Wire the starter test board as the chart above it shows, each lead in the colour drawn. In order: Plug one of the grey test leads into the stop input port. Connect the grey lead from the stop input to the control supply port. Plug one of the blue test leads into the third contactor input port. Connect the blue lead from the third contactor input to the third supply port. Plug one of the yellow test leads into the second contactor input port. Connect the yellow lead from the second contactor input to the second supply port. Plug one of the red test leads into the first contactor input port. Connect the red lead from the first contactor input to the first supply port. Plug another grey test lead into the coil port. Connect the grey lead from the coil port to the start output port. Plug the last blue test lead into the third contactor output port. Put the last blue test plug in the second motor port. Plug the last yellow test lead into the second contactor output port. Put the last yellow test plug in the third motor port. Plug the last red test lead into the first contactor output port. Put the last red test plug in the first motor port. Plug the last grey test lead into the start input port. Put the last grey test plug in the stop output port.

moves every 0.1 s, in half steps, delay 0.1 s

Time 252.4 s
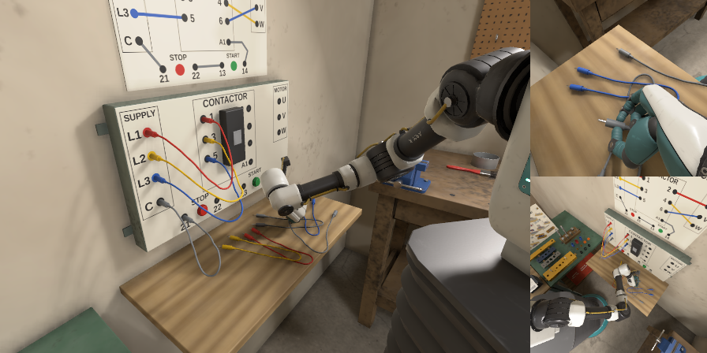C525 R517635464473573563593537496001t518534607i519556608m506545563r489543555l478542551e581574424

R472496491 B485499500
R469496490 B485499500
R468496488 B484498499
R466496489 B483498499
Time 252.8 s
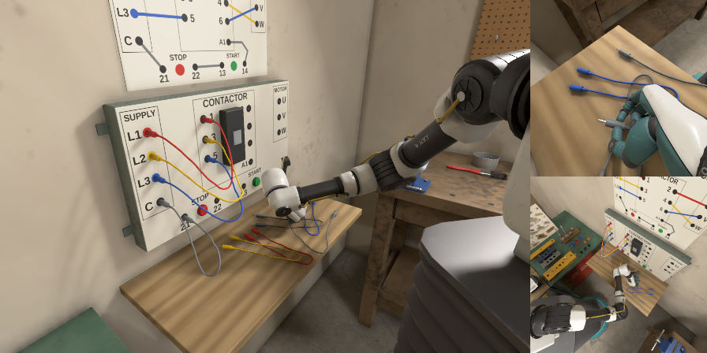C525 R517635464473573563593538496001t518534607i519556608m506545563r489543555l478542550e582579420

R466496489 B483499500
R466498489 B483499500
R465496487 B483499500
R464496488 B482498500
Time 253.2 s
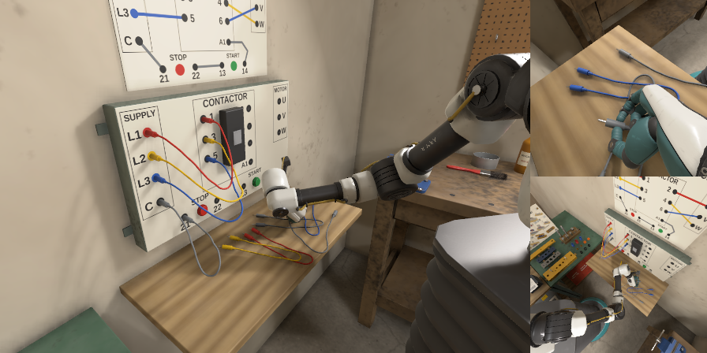C525 R517635464473573563593538496001t518534607i519556608m506545563r489543555l478542550e581583416

R466496489 B482498500
R465496490 B482498500
R466498489 B483499500
R465496487 B483499500
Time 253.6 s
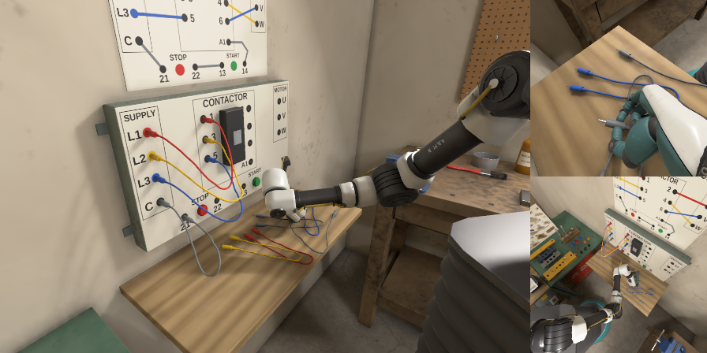C525 R517635464473573563593537496001t518534607i519556608m506545563r489543555l478542551e581585412

R465496487 B483499500
R466496489 B483499500
R468498488 B483499500
R469496490 B483498500
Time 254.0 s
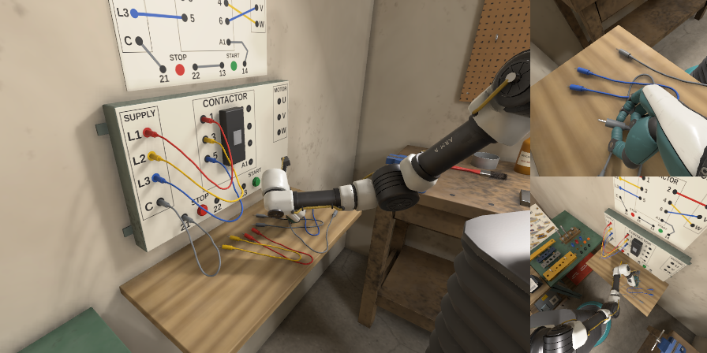C525 R517635464473573563593537496001t518534607i519556608m506545563r489543555l478542551e579585408

R469496490 B484498500
R472496491 B485499500
R473496490 B486499499
R473496490 B487499499
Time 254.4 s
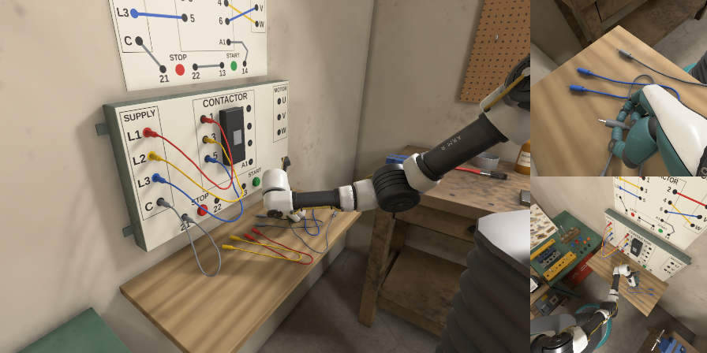C525 R517635464473573563593537496001t518534607i519556608m506545563r489543555l478542550e578584405

R477496492 B488499500
R479496491 B489499500
R479496491 B489499500
R483496494 B490499500
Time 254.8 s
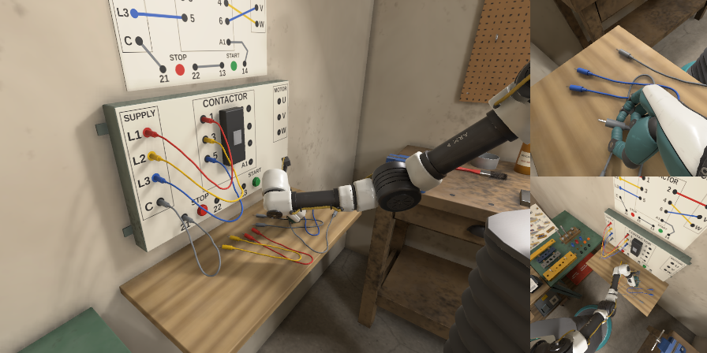C525 R517635464473573563593537496001t518534607i519556608m506545563r489543555l478542551e577582403

R485496494 B492499500
R488496495 B493500500
R488496495 B494500500
R492496493 B495500500
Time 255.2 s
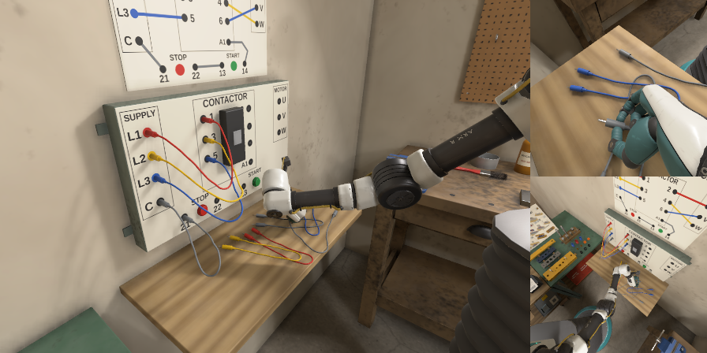C525 R517635464473573563593538496001t518534607i519556608m506545563r489543555l478542551e576579402

R494494494 B496499500
hold
hold
hold
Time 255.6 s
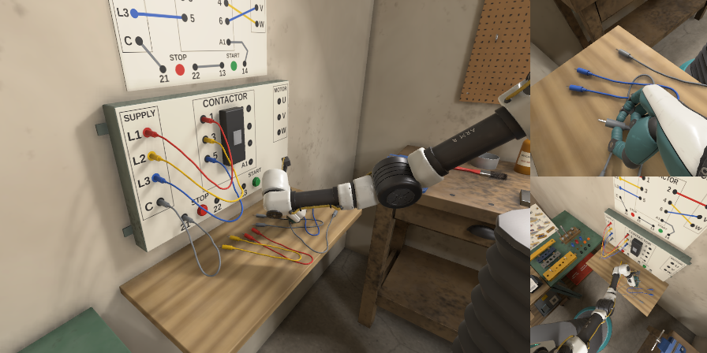C525 R517635464473573563593538496001t518534607i519556608m506545563r489543555l478542551e576578401

R501496497
hold
hold
hold
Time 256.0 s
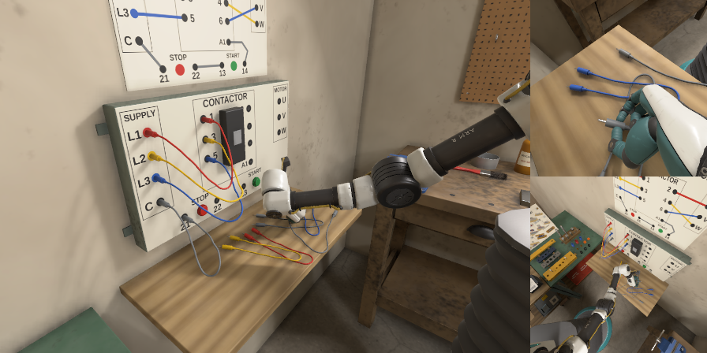C525 R517635464473573563593537496001t518534607i519556608m506545563r489543555l478542551e576578401

R502484492
R498470485
R495450475
R494442473501502502500
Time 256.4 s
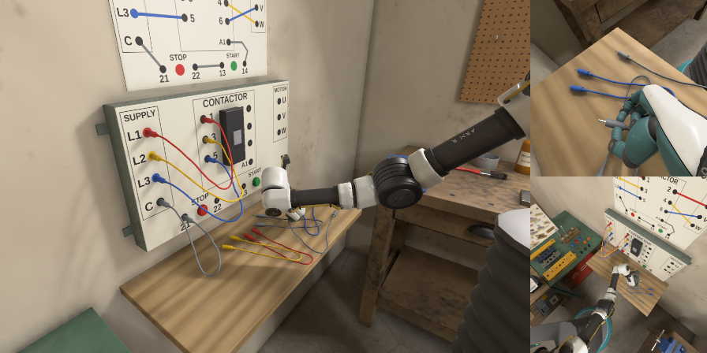C525 R516632462473573563593538496001t518534607i519556608m506545563r489543555l478542551e576578401

R495450480500510509500
R499468489500518516500t501510495i502491495
R501484497501524522500t501509496i502492496
R503492501501528527500t500508496
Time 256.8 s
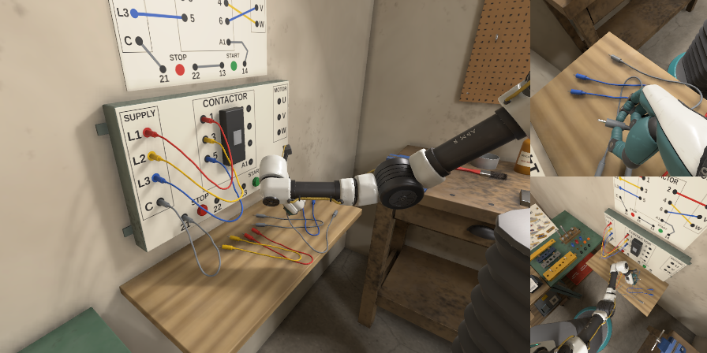C525 R515624459473571566589544489001t518534607i519556608m506545563r489543555l478542551e578579402

R503492501501530530500
R500490500500530528500t501508496
R499488498500530528500
R500488496500530528500
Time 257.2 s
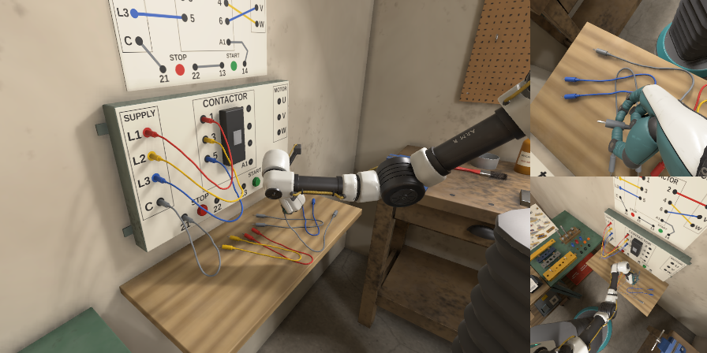C525 R515623459474565571575560472002t517534607i520556608m506545563r489543555l478542551e580580405

R501486497500530525500
R498484497500530525500
R497480495499532526500
R499480494499532526500
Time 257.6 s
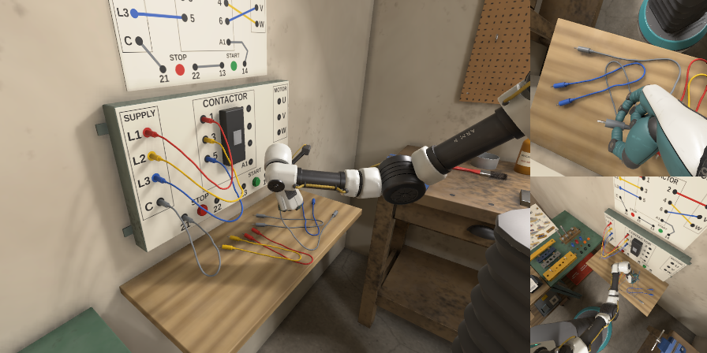C525 R514620459479561577555572458002t517534607i520556608m506545563r489543555l478542551e582579408

R499478494498532524500
R499478494498530524500
R496476493498532524500
R495474491498532524500
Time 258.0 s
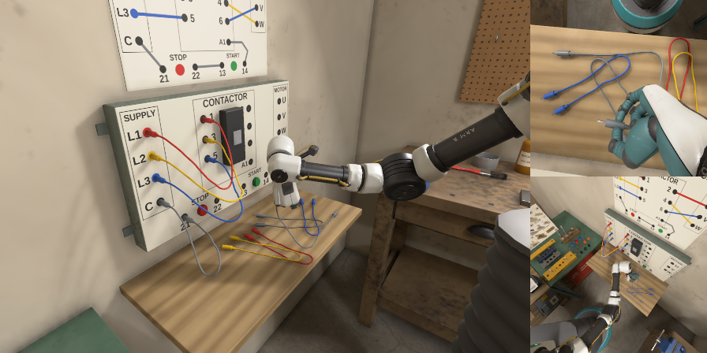C525 R514617458486559580531579447002t517534607i520556608m506545563r489543555l478542550e584579411

R494472490498532524500
R496472489498532524500
R497472490498534524500
R497470490497534523500
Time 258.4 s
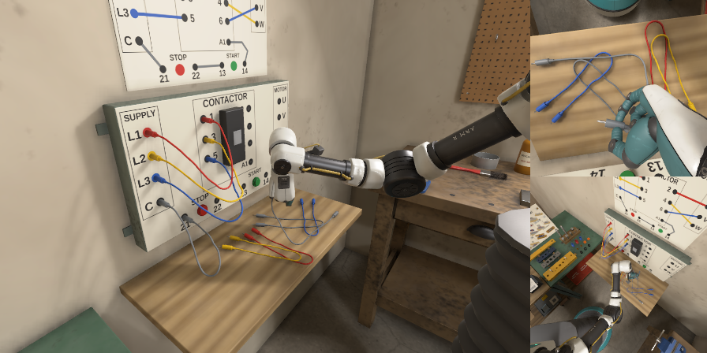C525 R513612457495558581505581442002t517534607i520556608m506545563r489543555l478542550e585578414

R496468489497532523500
R495468487495532524500
R495468487495534524500
R495466487495534524500
